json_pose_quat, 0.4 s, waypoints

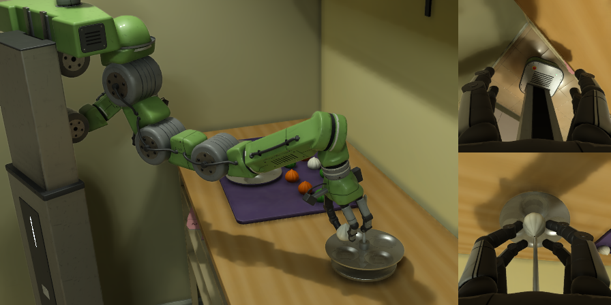R 303 -725 964, 25 -6 -97, 24 97 0, 35, tips 19 -25 146, 18 25 147, -18 21 145, -18 -20 145. L 344 193 901, 0 0 -100, 31 -95 0, 126, tips 18 74 147, 18 -74 147, -18 -74 147, -18 74 147. Base. Camera -632 -1531 1663, 55 74 -38, 78 -62 -6
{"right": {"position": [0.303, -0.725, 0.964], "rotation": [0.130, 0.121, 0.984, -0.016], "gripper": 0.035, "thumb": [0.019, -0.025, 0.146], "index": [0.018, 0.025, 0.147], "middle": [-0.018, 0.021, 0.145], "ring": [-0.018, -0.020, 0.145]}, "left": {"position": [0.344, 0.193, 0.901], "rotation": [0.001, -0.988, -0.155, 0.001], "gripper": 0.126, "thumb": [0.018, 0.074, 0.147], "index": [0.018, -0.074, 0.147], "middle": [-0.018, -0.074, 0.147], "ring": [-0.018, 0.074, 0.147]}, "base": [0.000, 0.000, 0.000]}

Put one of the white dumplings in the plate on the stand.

{"right": {"position": [0.303, -0.724, 0.953], "gripper": 0.020, "thumb": [0.019, -0.023, 0.146], "index": [0.018, 0.020, 0.146], "middle": [-0.018, 0.022, 0.145]}, "left": {"position": [0.344, 0.192, 0.901], "rotation": [0.000, -0.988, -0.155, 0.002]}}
